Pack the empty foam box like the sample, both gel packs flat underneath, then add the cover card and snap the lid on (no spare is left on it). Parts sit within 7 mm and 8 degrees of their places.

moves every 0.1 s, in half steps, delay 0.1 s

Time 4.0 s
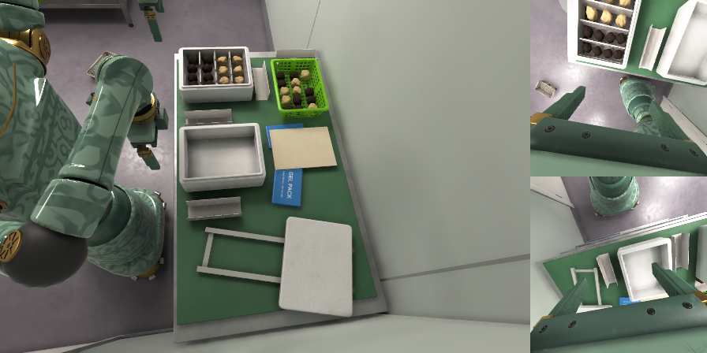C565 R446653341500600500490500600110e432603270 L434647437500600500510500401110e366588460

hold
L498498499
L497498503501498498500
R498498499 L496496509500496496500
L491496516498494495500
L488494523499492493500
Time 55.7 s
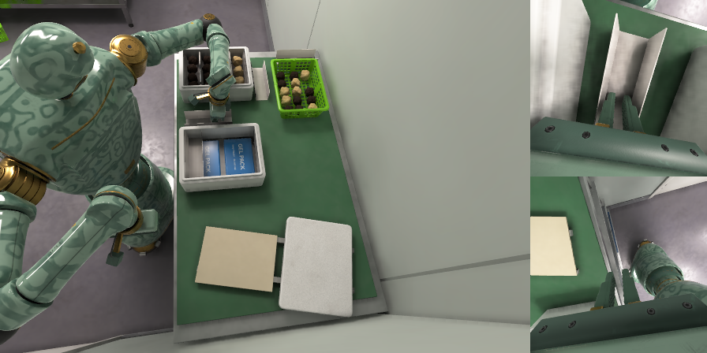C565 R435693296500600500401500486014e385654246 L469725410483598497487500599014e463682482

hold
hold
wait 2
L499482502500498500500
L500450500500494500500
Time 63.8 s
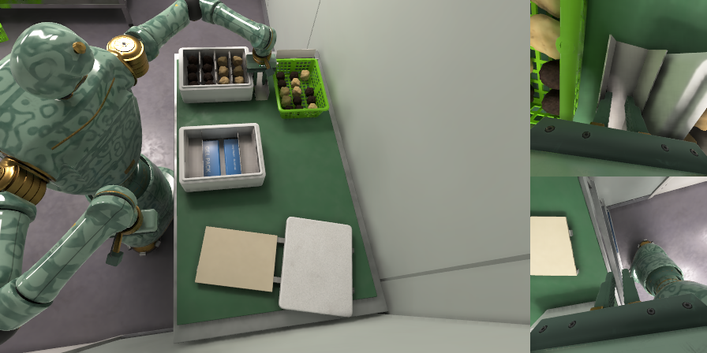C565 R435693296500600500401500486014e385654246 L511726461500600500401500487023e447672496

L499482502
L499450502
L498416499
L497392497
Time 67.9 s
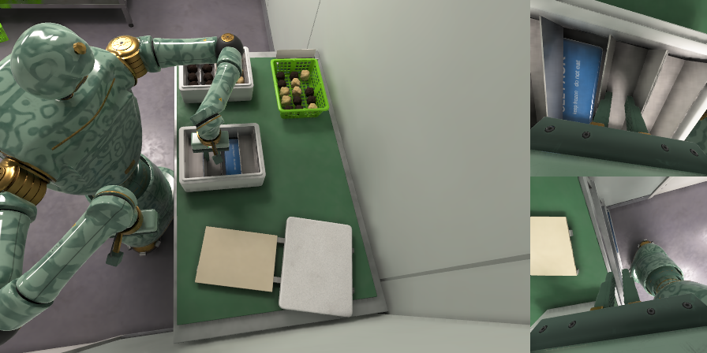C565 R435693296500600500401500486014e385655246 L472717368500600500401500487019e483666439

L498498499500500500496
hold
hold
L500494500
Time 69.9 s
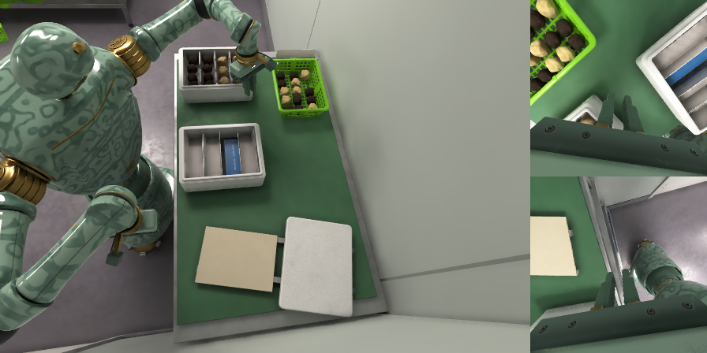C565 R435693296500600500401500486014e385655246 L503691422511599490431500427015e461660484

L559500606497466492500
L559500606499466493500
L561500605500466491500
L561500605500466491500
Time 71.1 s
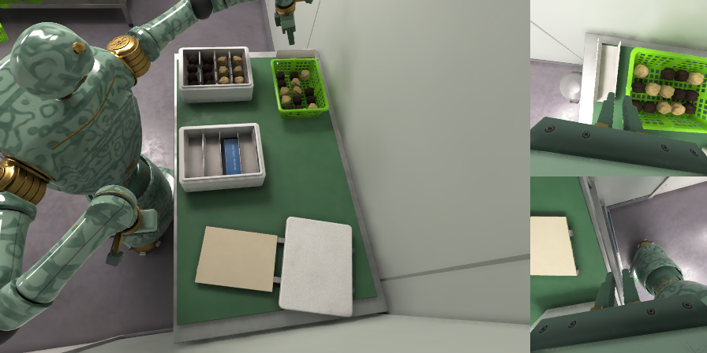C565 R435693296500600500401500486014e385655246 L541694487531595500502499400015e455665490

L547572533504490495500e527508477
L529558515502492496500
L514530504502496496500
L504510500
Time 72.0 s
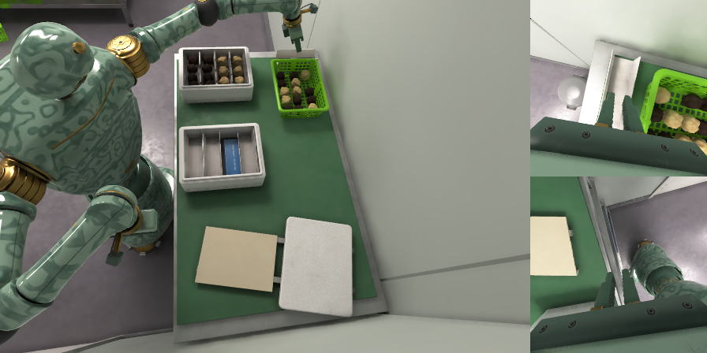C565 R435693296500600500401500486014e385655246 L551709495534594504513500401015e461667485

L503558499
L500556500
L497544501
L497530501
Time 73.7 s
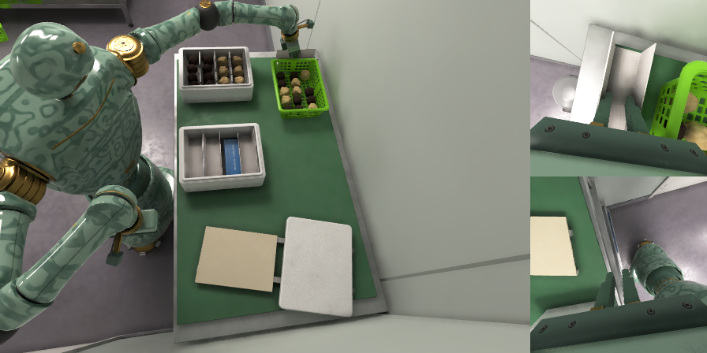C565 R435693296500600500401500486014e385655246 L551725495534594504513500401023e460672485

L496402494500508500500
L494388484500514500500
L479396458500524500500
L464416428500532500500
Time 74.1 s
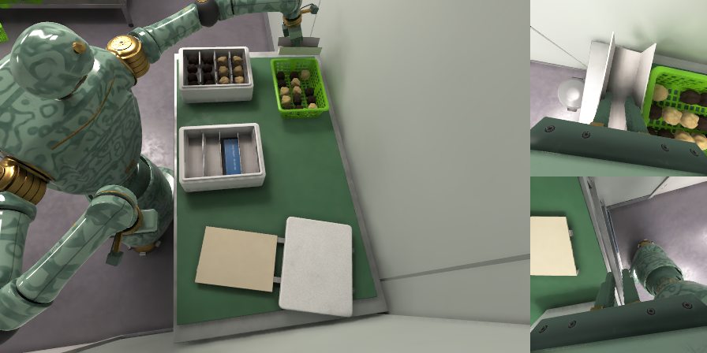C565 R435693296500600500401500486014e385655246 L551706494534594502506500400023e461667485

L452448405500536500500e468490530
L445478391500538500500
L439496384499540502500
L439500384499538502500
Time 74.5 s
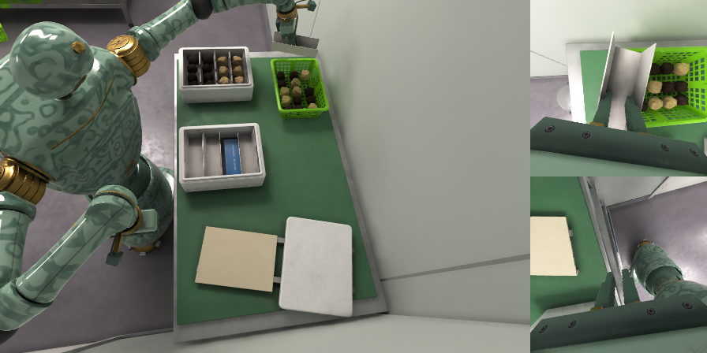C565 R435693296500600500401500486014e385654246 L541693475534594494481501402023e455665490

L440500382499538502500
L437502383499538502500
L437502383499536502500
L437502383498536504500
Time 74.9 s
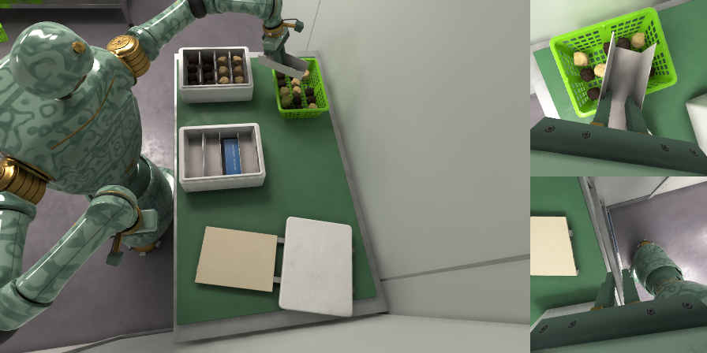C565 R435693296500600500401500486014e385655246 L528693450531594485455501411023e452666492

L438502382498540504500
L438502382497540501500e523490482
L437502383497540501500e528484475
L436500385499542502500
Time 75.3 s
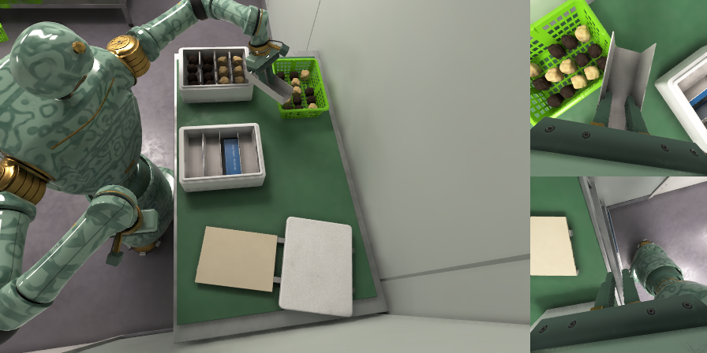C565 R435693296500600500401500486014e385655246 L516693426526594477432501427023e455665489

L435502383499542502500
L435502383499542502500
L436500385499542502500
L436502385499542502500
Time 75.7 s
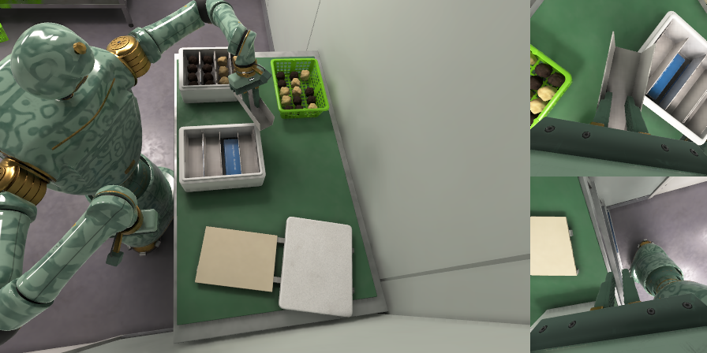C565 R435693296500600500401500486014e385655246 L502694401518594471413501451023e464662480

L438508386497544501500
L442518392497544501500
L460530417497530501500
L476534444499516502500
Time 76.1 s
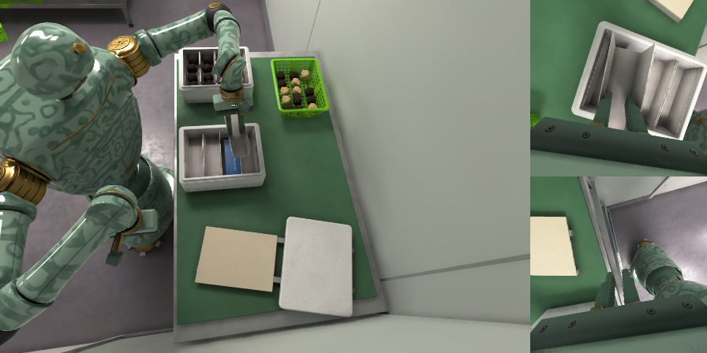C565 R435693296500600500401500486014e385655246 L490695377507594467402501481023e474661465

L490524474
hold
hold
hold
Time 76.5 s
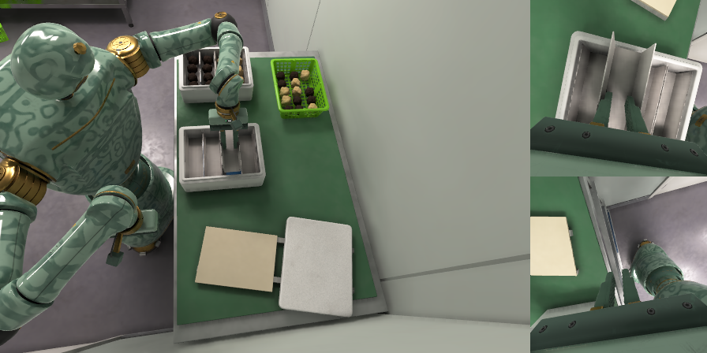C565 R435693296500600500401500486014e385655246 L487700370504594467401500488023e478663459

hold
L498528499498500499500
L498554499
L500562500
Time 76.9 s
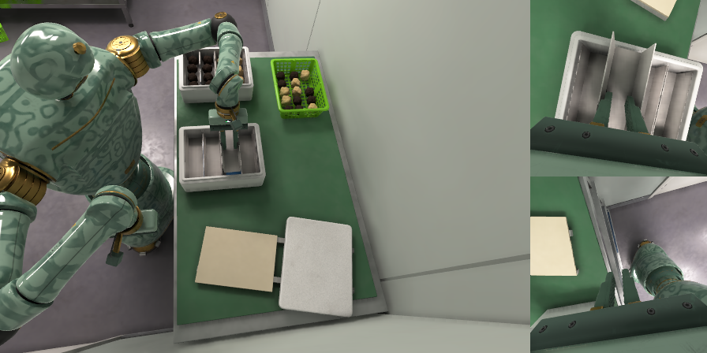C565 R435693296500600500401500486014e385655246 L486703369504594466401500488023e477664459

L499554502
L497542501
L497528501
L500514500
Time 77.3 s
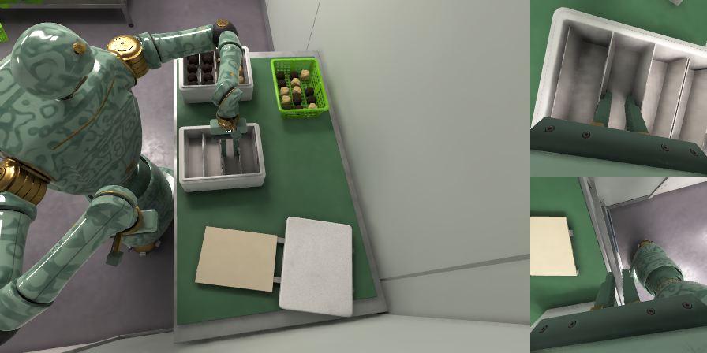C565 R435693296500600500401500486014e385655246 L486714370504594466401500488023e478671460

hold
hold
hold
L497498501500500500496
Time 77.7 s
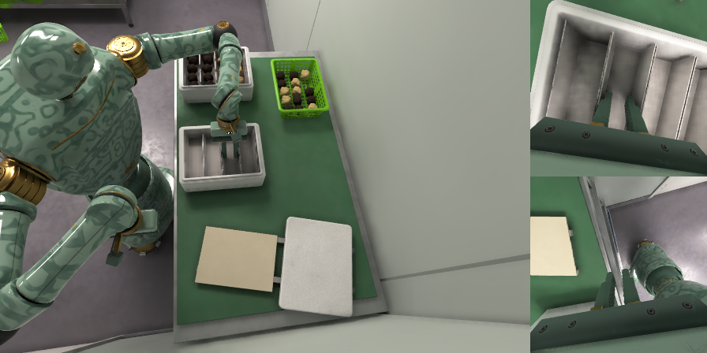C565 R435693296500600500401500486014e385655246 L487717369504594466401500488023e477672460

hold
L499498502500500500496
hold
L500500500
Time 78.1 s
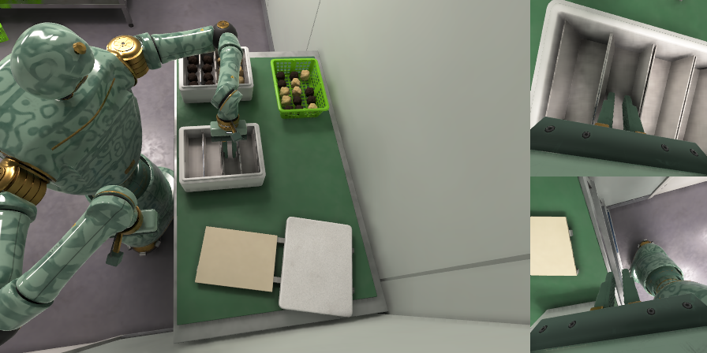C565 R435693296500600500401500486014e385655246 L486716370504594466401500488015e477672460

hold
L498486499
L497464501
L499446502
L500436500
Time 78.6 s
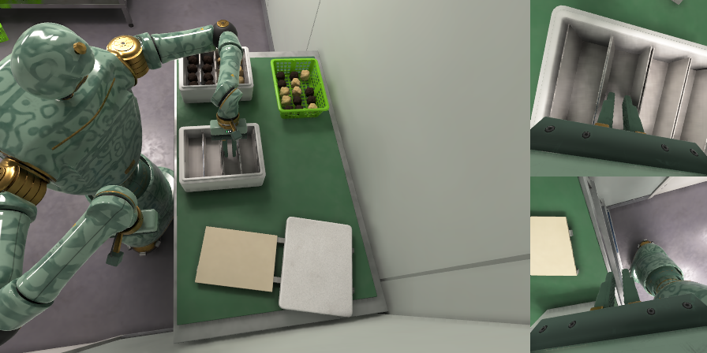C565 R435693296500600500401500486014e385655246 L486713370504594466401500488015e477670460

L498438499
L498446499
L500464500
L500484500
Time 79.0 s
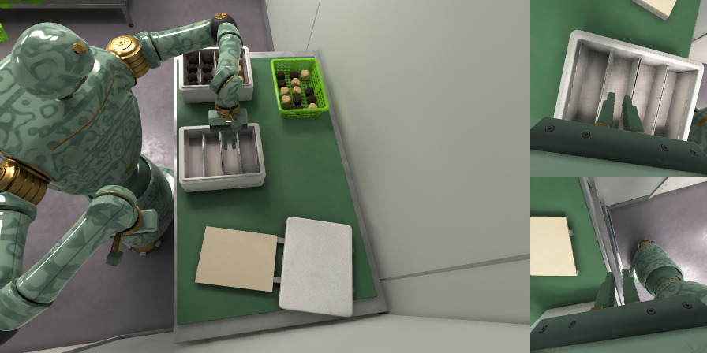C565 R435693296500600500401500486014e385655246 L486700370504594466401500487015e477663459

hold
hold
L518502529503496499535
L537502560505490498500
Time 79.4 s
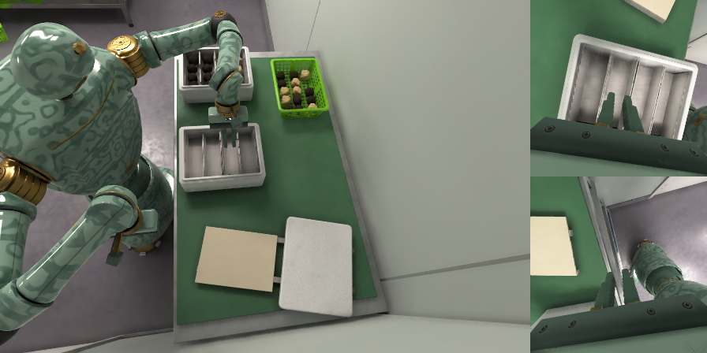C565 R435693296500600500401500486014e385655246 L487698369504594466401500488015e477662459

L552502586507486499500
L562502599507482499500
L567502603508482497500
L568504606510482498500e469502546
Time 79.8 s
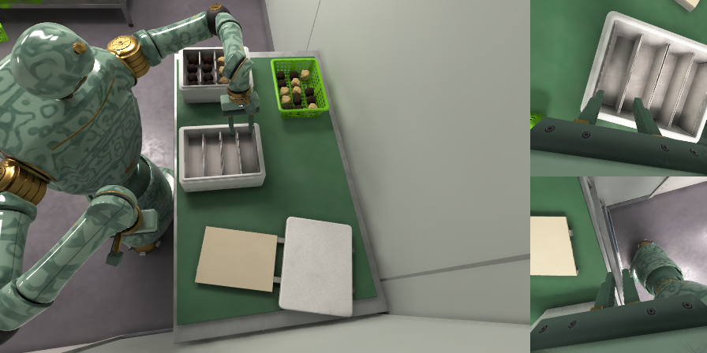C565 R435693296500600500401500486014e385655246 L497699386508595470403501478050e472663470

L566504605510482498500e469500541
L567502603510482498500
L566500605510482498500
L566502605510482498500
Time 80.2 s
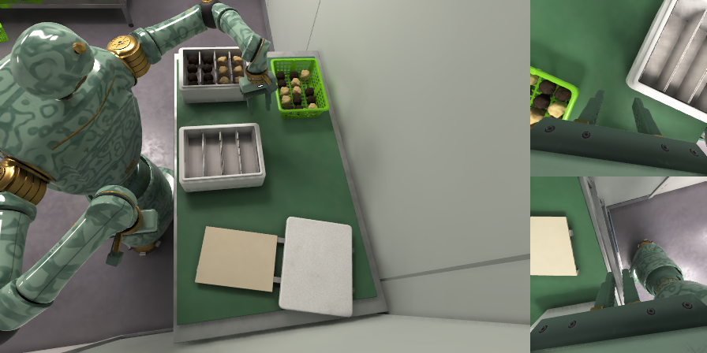C565 R435693296500600500401500486014e385655246 L510700406512597477406504467050e466664479

L568504606510482498500
L568502604509482500500
L567502603509482500500
L566504605510482498500
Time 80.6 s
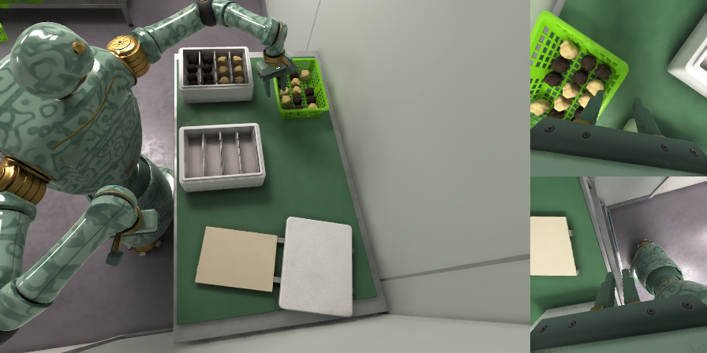C565 R435693296500600500401500486014e385655246 L527700431515598486412507454050e463665482

L566506605512478498500
L564508600512476498500
L550516576509484500500
L532522551
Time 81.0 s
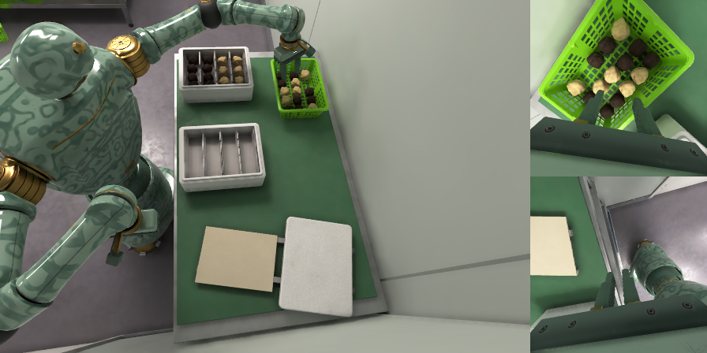C565 R435693296500600500401500486014e385655246 L541702453517598495420511441050e465666480

L517516525
hold
L500498500
hold
